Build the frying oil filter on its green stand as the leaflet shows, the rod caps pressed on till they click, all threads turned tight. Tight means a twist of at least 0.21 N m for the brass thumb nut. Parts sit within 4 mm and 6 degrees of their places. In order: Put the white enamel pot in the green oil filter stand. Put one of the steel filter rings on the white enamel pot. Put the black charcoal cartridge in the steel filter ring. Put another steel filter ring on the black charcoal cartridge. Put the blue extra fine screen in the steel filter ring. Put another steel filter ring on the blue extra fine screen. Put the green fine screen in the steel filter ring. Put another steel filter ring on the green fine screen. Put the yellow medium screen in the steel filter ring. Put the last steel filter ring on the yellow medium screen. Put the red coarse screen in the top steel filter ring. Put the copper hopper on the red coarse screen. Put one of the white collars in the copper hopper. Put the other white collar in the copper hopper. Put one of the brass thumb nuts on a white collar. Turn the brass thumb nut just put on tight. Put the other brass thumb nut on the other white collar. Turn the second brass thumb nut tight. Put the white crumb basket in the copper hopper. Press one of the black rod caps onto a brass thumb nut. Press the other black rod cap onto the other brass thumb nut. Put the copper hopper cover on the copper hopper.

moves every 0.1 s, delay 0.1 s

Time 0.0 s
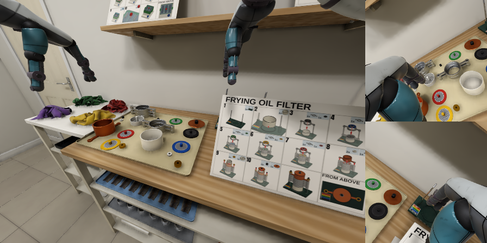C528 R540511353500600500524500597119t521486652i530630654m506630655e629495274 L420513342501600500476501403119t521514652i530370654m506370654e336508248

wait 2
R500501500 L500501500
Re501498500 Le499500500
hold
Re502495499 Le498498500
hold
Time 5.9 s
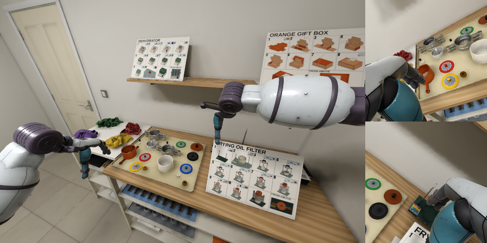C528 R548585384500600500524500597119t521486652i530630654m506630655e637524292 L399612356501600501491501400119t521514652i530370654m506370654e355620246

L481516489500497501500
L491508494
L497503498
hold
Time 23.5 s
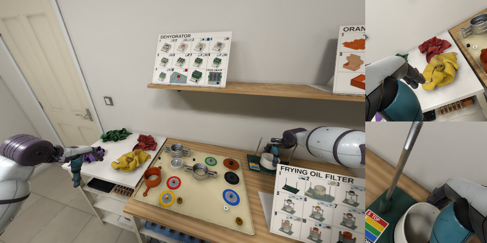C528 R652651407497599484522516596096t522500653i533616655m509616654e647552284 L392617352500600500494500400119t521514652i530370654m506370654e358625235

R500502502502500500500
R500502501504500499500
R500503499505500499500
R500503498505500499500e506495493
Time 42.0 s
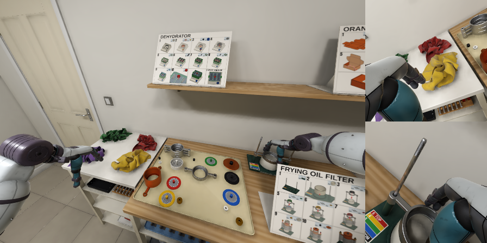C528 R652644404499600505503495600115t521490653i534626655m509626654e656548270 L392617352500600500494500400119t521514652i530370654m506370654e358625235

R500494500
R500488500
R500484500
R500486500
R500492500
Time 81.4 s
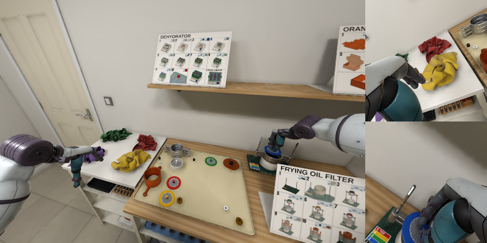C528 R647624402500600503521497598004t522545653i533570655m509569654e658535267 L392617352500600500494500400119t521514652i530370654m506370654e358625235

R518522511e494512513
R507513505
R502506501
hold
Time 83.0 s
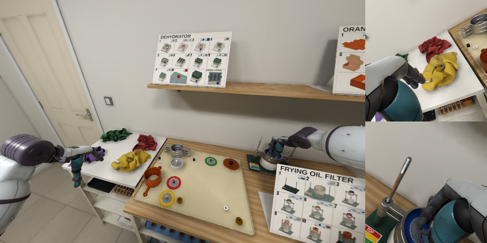C528 R652638405500600506522494597004t522545653i533570655m509569654e656542270 L392617352500600500494500400119t521514652i530370654m506370654e359625236

R500501500
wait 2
Rt500502500i500499500m500499500
Rt501500500i500500501m500499500
Rt500499500i500501500m500501500
hold
Rt500498500i500501499m500502500
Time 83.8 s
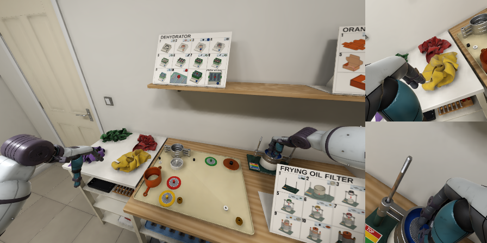C528 R652638405500600506522494597006t522544653i534571655m509569654e656542270 L392618352500600500494500400119t521514652i530370654m506370654e359625236

Ri500502500m500502500
Rt500493500i500506500m500506500
Rt500489500i500509500m500511500
Rt499488501i500507500m500508500
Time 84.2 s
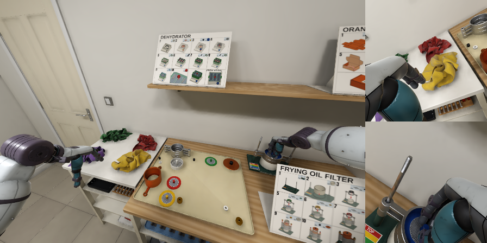C528 R652638405500600506522494597010t522543652i534574655m509572654e656542270 L392617352500600500494500400119t521514652i530370654m506370654e359625236

Rt499489501
Rt499492501
hold
hold
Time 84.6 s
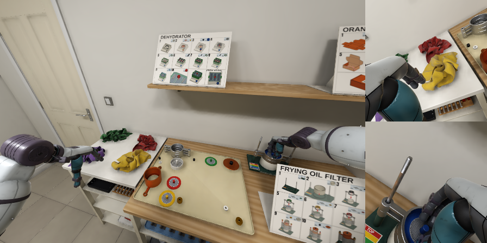C528 R652638405500600506522494597028t521532653i534580655m509580654e656542270 L392617352500600500494500400119t521514652i530370654m506370654e359625236

hold
Rt500499501
Rt500500501
Rt500501500
R501500500t500501500
R500490500t500502500e501492498
R498479497t500498500i500503500m500503500e503486493
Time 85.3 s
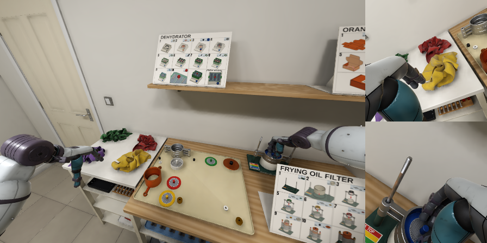C528 R652637404500600506522494597028t521532654i534581655m509580654e656541270 L392617352500600500494500400119t521514652i530370654m506370654e358625235

R486475484t500495500i500506500m500507500
R473481469t500492500i500509500m500510500
R463492459500499500500t500491500i500510500m500511500
R459498458t500490500i500511500m500511500e513495471
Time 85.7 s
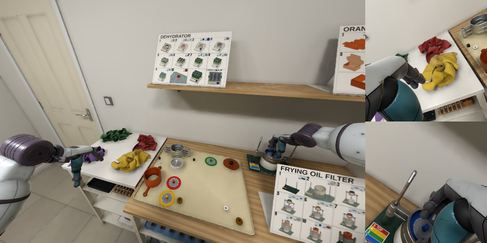C528 R645629396500600507522493597042t521526654i534588655m509589654e660536264 L392617352500600500494500400119t521514652i530370654m506370654e359625235

R454502466499498500500t500489500i500511500m500510500e507496484
R448503479t500489500i500511500m500510500e501498497
R444502497t500489500i500511500m500511500e493499516
R443499513499499500500t500489500i500511500m500511500e486497530
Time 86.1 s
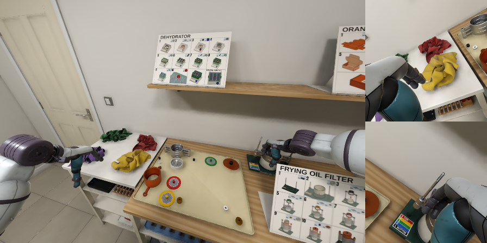C528 R623629385501600507520493598073t521511654i534604655m509604654e662535258 L392617352500600501494501400119t521514652i530370654m506370654e358625236

R446498525t501489500i500511500m500511500e480496540
R449498532500498500500t501489500i500510500m500511500e476497544
R453496537t500489500i500510500m500511500e472497545
R456497539500499500500t500489499m500511500e469498545
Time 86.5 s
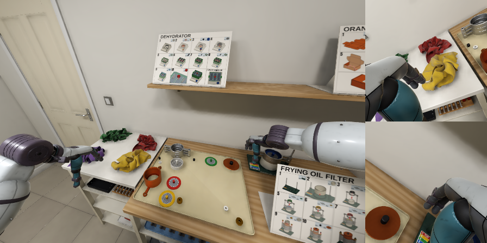C528 R605628394501600507519493598098t522498654i534617655m509617654e656534270 L392617351500600500494500400119t521514652i530370654m506370654e358625235

R457497540500499500500i500508500e467499544
R457498540t500498500e466501543
R457500540e465504541
R460500538501499500500e465505537
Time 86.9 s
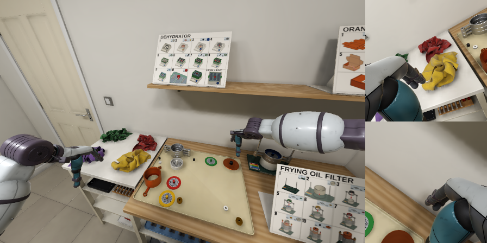C528 R585627412501600506518494598116t521490653i534626655m509626654e639534292 L392617351500600500494500400119t521514652i530370654m506370654e358625235

R468504530e470506529
R478507521
R489507510
hold
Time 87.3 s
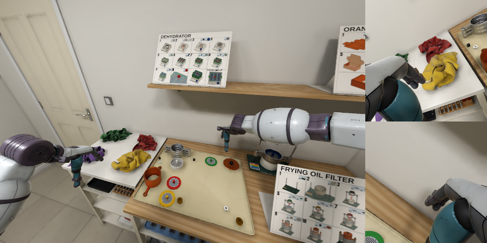C528 R575629421501600506517494598115t521490653i534625655m509626654e630536300 L392617352500600500494500400119t521514652i530370654m506370654e359625235

hold
hold
hold
hold
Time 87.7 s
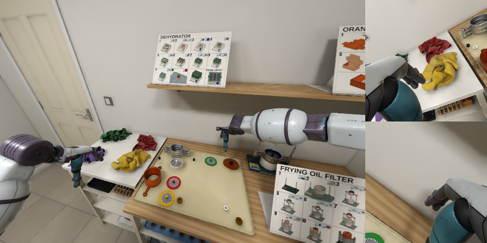C528 R575629422501600507517493598115t521490653i534625655m509626654e629537301 L392617352500600500494501400119t521514652i530370654m506370654e358625236

hold
B499503502
B498509506
B497516511
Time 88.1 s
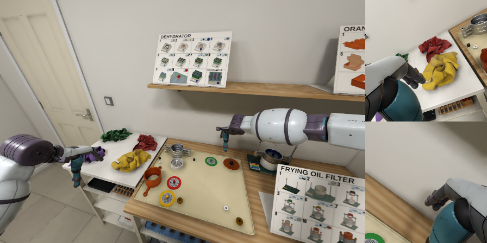C528 R575629422500600507517493598115t521490653i534625655m509626654e628537301 L392617352500600500494500400119t521514652i530370654m506370654e357625235

B496522515
B494527519
B493531521
B492535524
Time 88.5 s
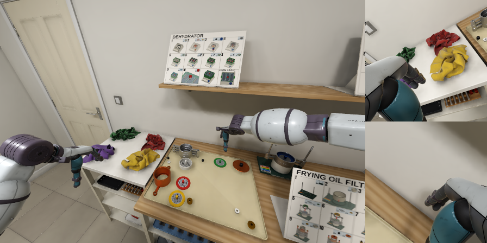C528 R575629422501600507517493598115t521490653i534625655m509626654e629537301 L392617352500600500494500400119t521514652i530370654m506370654e358625235

B492537525
B491538526
B492538526
B492536525
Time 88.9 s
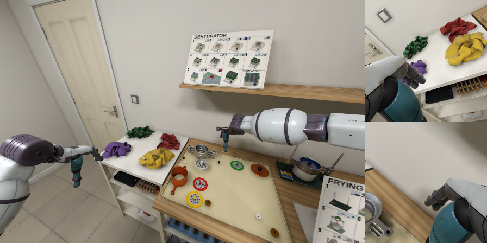C528 R575629422501600507517493598115t521490653i534625655m509626654e629537301 L392617352500600501494501400119t521514652i530370654m506370654e359625235

B493533523
B493530521
B494525518
B496520514
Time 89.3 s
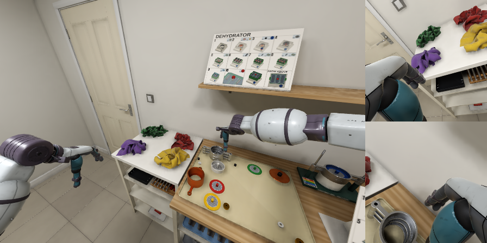C528 R575629422501600507517493598115t521490653i534625655m509626654e631537300 L392617352500600501494501400119t521514652i530370654m506370654e360625236

B497513509
B499507505
hold
hold
